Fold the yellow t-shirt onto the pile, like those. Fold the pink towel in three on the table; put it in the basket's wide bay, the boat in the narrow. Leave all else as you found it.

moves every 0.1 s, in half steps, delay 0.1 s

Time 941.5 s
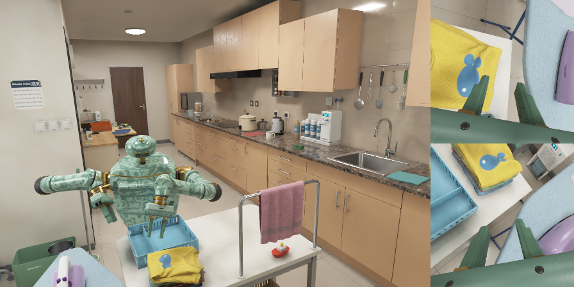C513 R383647520550578461501455411040e289620563 L434657501488584447410468471040e492639572

R485492495479474512500 L499488515491510501500
R485492495478476514500 L500488513489510501500
R487492495476476515500 L502488513489510501500
R487492495474478514500 L501488515491510501500
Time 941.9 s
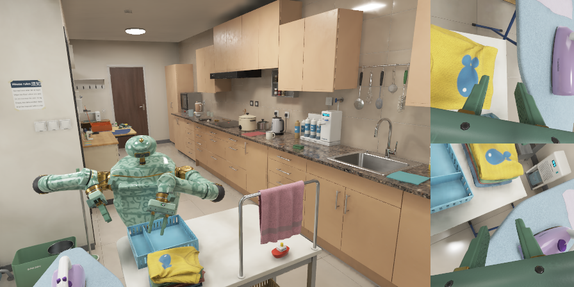C513 R380645518550576459522443421040e285619565 L434655503483579442408466481040e495641575

R487492494474478514500 L500488513491510501500
R487492494474478514500 L498488512489510501500
R487494495474478514500 L500488513489510501500
R487494495474478514500 L499488515489512501500
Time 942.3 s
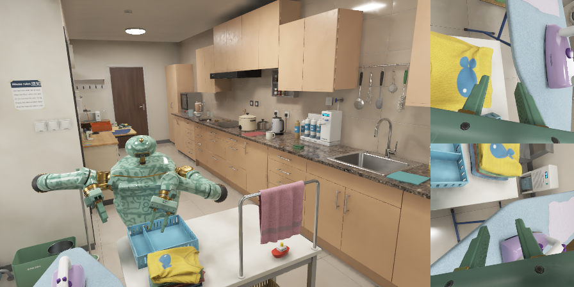C513 R377644517549573453541432439040e283619567 L434652506478575437407464490040e499643577

R487494494476478515500 L499488515489512501500
R489494494474478514500 L500488513491510501500
R489494496474478514500 L500488513491510501500
R489494496475478512500 L500488513489510501500
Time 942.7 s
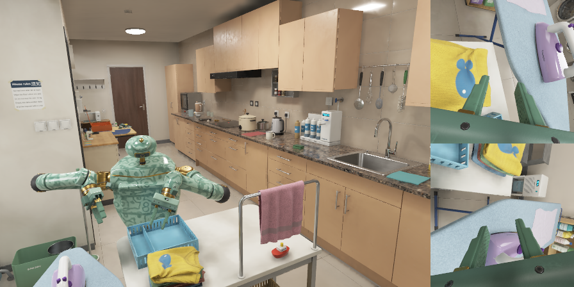C513 R374643515550569447557428461040e280619569 L434650509472570434407463500040e502645580

R489494496476478513500 L502488513489510501500
R491496497476478515500 L500490513491510501500
R491496497476478515500 L500488513491510501500
R492496497476480513500 L500488513491510501500
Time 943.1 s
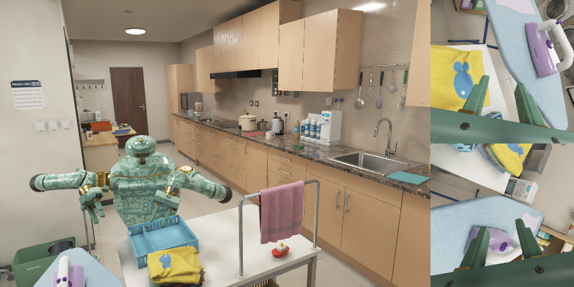C513 R372642514552564443570430485040e277620572 L434648511467565431408463510040e505647583

R492496497476480513500 L500488513489510501500
R492496497476480513500 L500488513489510501500
R494496498477478511500 L500490513491508501500
R494496498477480511500 L498490512491508501500
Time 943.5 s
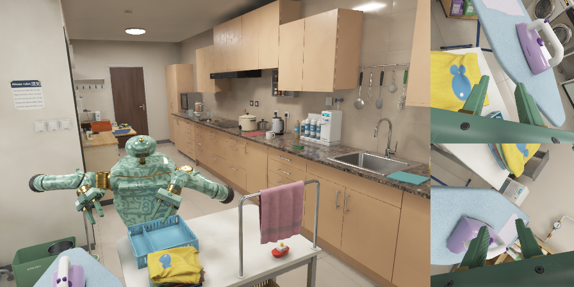C513 R370641514554559440577437508040e274621574 L434645514461559429409464520040e508649586

R494496498476480513500 L501490511491510501500
R496498499476480513500 L501490511491510501500
R498498499479480512500 L500490513491508501500
R496498499479482512500 L500488513491508501500
